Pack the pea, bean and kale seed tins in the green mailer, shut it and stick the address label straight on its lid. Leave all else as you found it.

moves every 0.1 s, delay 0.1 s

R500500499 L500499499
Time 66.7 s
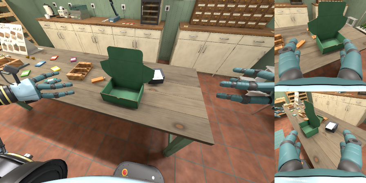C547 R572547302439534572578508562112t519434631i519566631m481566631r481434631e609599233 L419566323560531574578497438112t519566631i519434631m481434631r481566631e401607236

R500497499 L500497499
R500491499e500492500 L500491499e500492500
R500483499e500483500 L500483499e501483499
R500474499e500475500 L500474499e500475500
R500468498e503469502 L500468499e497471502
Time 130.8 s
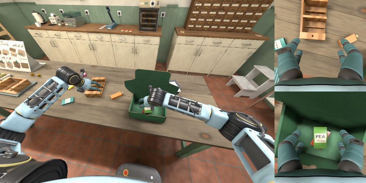C547 R518625338495588547600501509097t519443632i519556631m481557631r481443631e590580279 L413613360496587549599499511103t519559631i519440631m481440631r481560631e384581265

R502484492 L433502491499488501500
L433502491499488501500
L433502490499488501500
L433503490499488501500
L434503490499488501500e496496488
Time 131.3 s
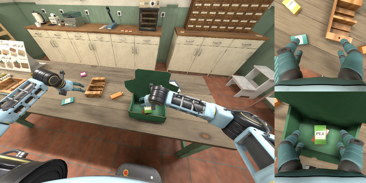C547 R518621336495588547600501509097t519443632i519556631m481557631r481443631e591578279 L384615356488588546596499527103t519559631i519440631m481440631r481560631e379575256

L438503491500489501500e497497491
L448502492500490501500e498498496
L462501493500493501500
L478500495
R501499499 L490500497500498501500
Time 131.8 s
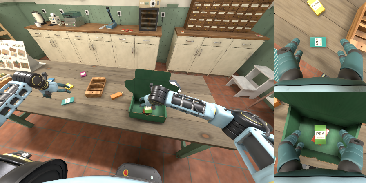C547 R519621336495588547600501509097t519443632i519556631m481557631r481443631e591578279 L364615354482588544592499539103t519559631i519440631m481440631r481560631e378574253

hold
hold
hold
L500509501
L498521504501499501500
L496536508502499501500
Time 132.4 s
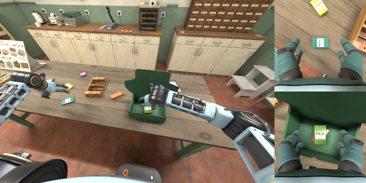C547 R519621336495588547600501509097t519443632i519556631m481557631r481443631e591578279 L363618355481588544592500540103t519559631i519440631m481440631r481560631e378575254

L495545510503499501500
L495546510503500501500
L496541509503500501500
L498532507502500501500
L499525506
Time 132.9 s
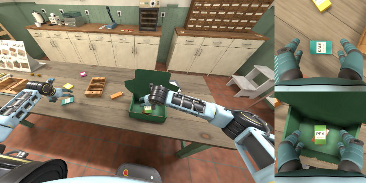C547 R519621336495588547600501509097t519443632i519556631m481557631r481443631e591578279 L360635359480586546591500540103t519559631i519440631m481440631r481560631e382582257

L499520505
L499517504
L499511502
Lt500495500i500505500m500507500r500494500
Lt500488500i500511500m500513500r500488500
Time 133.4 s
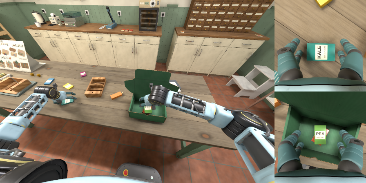C547 R519621336495588547600501509097t519443632i519556631m481557631r481443631e591578279 L360643361480586547591500541103t519559631i519440631m481441631r481559631e385586260

L501500499t500489500i500511500m500513501r500488500
Lt500489500i500511500m500513501r500488500
Lt500489499i500511499m500513500r500488500
Lt500489500i500511500m500501500r500499500
Lt500488500i500511500
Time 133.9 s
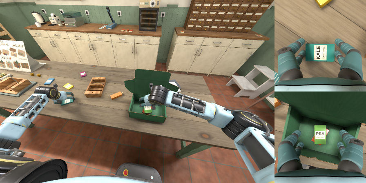C547 R518621336495588547600501509097t519443632i519556631m481557631r481443631e591578279 L359643361479586547591500541068t519541631i519456631m481451631r481549631e385586261

Lt500488500i500512500
Lt500490500i500512500
Lt500495500i500510500
Lt500497500i500505500
Lm500504501r500496501
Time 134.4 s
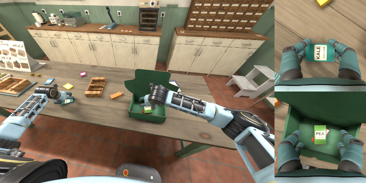C547 R518621336495588547600501509097t519443632i519556631m481557631r481443631e591578279 L359643361479586547591500541038t519527631i519472631m481450631r481549631e385586261

Lt500495499i500506498m500510501r500490501
Lt500492497i500512496m500517500r500483500
Lt500491497i500514496m500521500r500479500
hold
hold
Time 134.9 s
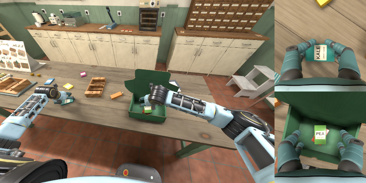C547 R518621336495588547600501509097t519443632i519556631m481557631r481443631e591578280 L359643361479586547591500541015t519517628i519485628m481452631r481548631e385586261

Lt500499500
hold
R503498499 L501494497
R509496498 L503482494
R516493496 L509468490501502501500e487482486
R524491494 L520458484501505501500
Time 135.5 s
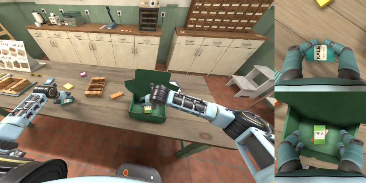C548 R522620335495588547600501509097t519443632i519556631m481557631r481443631e593578278 L361637359479586547592500540012t519516628i519488627m481452631r481548631e383583258

R531489494 L531461481500509500500
R535487494 L539471481499511500500
R537486494 L548481482499513500500
R538485494e527487481 L558487482499514500500
R539485494e527486479 L566489482499514500500
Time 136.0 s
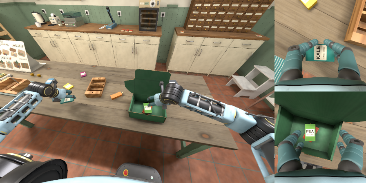C547 R534615334495588547600501509097t519443632i519556631m481557631r481443631e604575271 L377627353486586549597501526012t519516628i519488627m481452631r481548631e379579249

R540485493e526485478 L571490483499514499500
R539485493 L574490485499513499500
R538485493 L575491485499512499500e499495508
R535486494 L575491486499512499500e498492513
R531488495 L575491486499512499500
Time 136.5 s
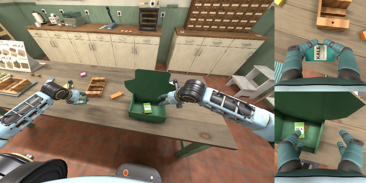C547 R550609331495588547600501509097t519443632i519556631m481557631r481443631e614569261 L407623347495586550600501508012t519516628i519488627m481452631r481548631e378578249

R526490496 L575491485499512499500
R520493496 L574491485499512499500
R513495497 L574491486499513499500
L575491486499513499500
L575491487499513500500
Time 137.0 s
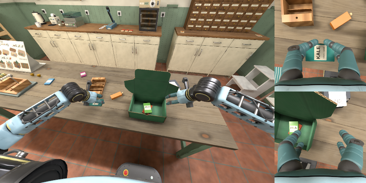C547 R558606330495588547600501509097t519443632i519556631m481557631r481443631e618566255 L437620341503587549600501491012t519516628i519488627m481452631r481548631e383584260

L576491488499512500500
L576490488499511499500
L575491488500511499500
L575491488500511499500
L575492489500510499500e554517536
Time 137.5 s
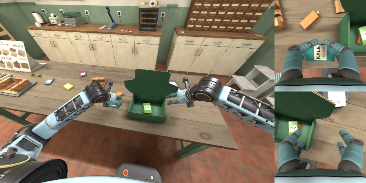C547 R558606330495588547600500509097t519443632i519556631m481557631r481443631e618566255 L468617336511588547597501476012t519516628i519488627m481452631r481548631e402598275

L575492489499510499500
L574492490499510500500
L573493490499509500500
L572493491500509500500
L564494492500507499500e552497518
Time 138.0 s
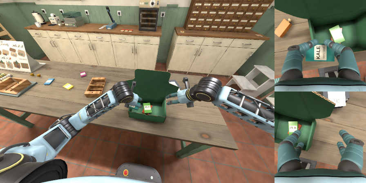C547 R558606330495588547600501509097t519443632i519556631m481557631r481443631e618566255 L500614333516588544593501463012t519516628i519488627m481452631r481548631e426601287

L552495493500506499500
L534496495500504499500
L518498497
hold
hold
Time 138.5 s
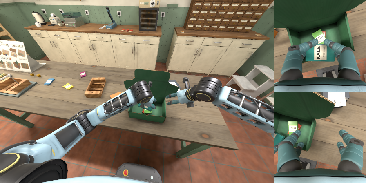C547 R558606330495588547600501509097t519443632i519556631m481557631r481443631e618566255 L514613331519588543591501458012t519516628i519488627m481452631r481548631e438600291

hold
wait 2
L498500499
R498499499 L497500499
hold
hold
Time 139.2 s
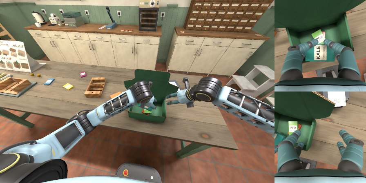C547 R557606330495588547600501509097t519443632i519556631m481557631r481443631e618566255 L514613331519588543591501458012t519516628i519488627m481452631r481548631e438600291

L498499500
hold
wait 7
L501507504
L504516509
L507529517
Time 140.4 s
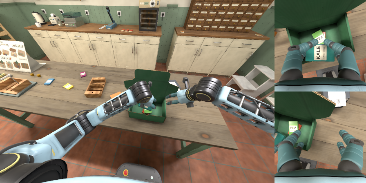C547 R557606330495588547600501509097t519443632i519556631m481557631r481443631e618566255 L515617333519588543591501458012t519516628i519488627m481452631r481548631e438600291

L509537521
L509539521
L507535517
L505529512e501502498
L502524507
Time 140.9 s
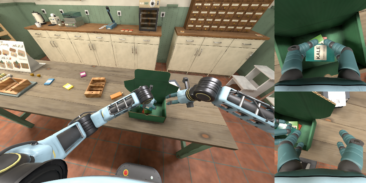C547 R557606330495588547600501509097t519443632i519556631m481557631r481443631e618566255 L518630341519589542591501458012t519516628i519488627m481452631r481548631e439602289

L501519504
L500516502t500501501i500499501m500519500r500481500
L500511501t500512504i500487505m500511502r500490502
L500507500t500530506i500464507m500494502r500506502
Lt500545502i500452503m500484500r500517500
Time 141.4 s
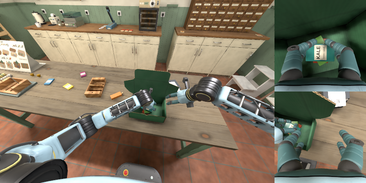C547 R557606330495588547600501509097t519443632i519556631m481557631r481443631e618566255 L518637342519588543591501458039t519529633i519475632m481451632r481549632e439603288

Lt500536499i500459499m500482499r500518499
Lt500521496m500487498
Lm500495499r500505499
hold
hold
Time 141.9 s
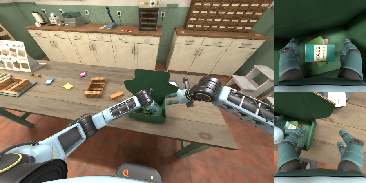C547 R557606330495588547600501509097t519443632i519556631m481557631r481443631e618566255 L519637342519588543591501458112t519566631i519434632m481434631r481566631e439603288

R499495501503492497500t500511500i500489500m500488500r500512500 L498486498
R500490504507484495500 L496473495500501499500
R501484506511476492500t500510500i500490500m500489500r500510500 L493462489
R501481507513472491500t500502500i500496500 L489459484501502500500t500494501i500506500m500506500r500494500
R502479508515469490500t500502500i500497500 L478456481505509501500t500487501i500512500m500512500r500488500e476492505
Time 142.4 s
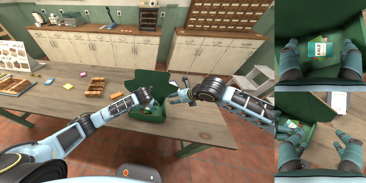C547 R558602332490584554595491531075t519455632i519546631m481545631r481455631e620565252 L517627339520588543590500457112t519565631i519435632m481435631r481565631e438602289

R502479508515468490500t500503500i500495500m500494500r500506500 L465454482509517502500t500488500m500512500r500489500
R502480509515468489500t500501500i500499500m500499500r500501500 L453453485514526504500t500490499i500510499m500511499r500489499
R501480509515468489500t500503500i500494500m500494500r500507500 L446454487517532505500t500490499i500510499m500511499r500489499
R502481509515468490500t500500499i500501500m500502500r500498500 L447457490519535506500t500496500i500510500m500504500r500490500
R503482509516468490500 L451461494520537506500t500495500i500504500m500505500r500495500
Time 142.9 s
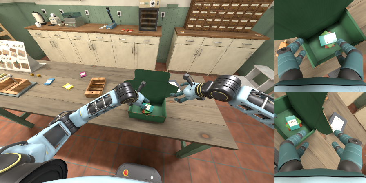C547 R559594337474574562569468566068t519457631i519541631m481540631r481459631e623562245 L500608334533580550570515430079t519547631i519452631m481452631r481547631e415596287

R503483509516467490500 L459465500521538506500t500499500m500502500r500499500e432464478
R503485509516467489500t500499500 L465470505521538506500t500495500i500505500m500508500r500494500
R503486510515468489500 L471473509521538506500t500498500i500502500m500502500r500498500
R503487510515468490500 L475476512521538506500t500495500i500506500m500507500r500493500
R503487510516468490500 L479478515521538505500t500501500i500500499m500499500r500501500
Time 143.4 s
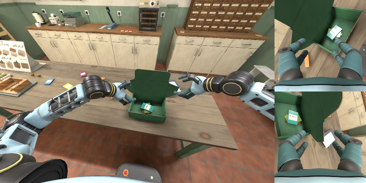C547 R560587341455566561527445579071t519456631i519544631m481543631r481456631e624560243 L486595336554569548522543413070t519543631i519457631m481458631r481542631e391581278

R503488510516467490500 L480479516521538505500t500501500i500499500
R503490510516467489500e496503512 L481479517522537505500i500498500
R502491510516467489500e494503517 L481479517522537505500
R502491510516467489500 L481479517521538505500
R502492510515467490500 L482479516521538505500
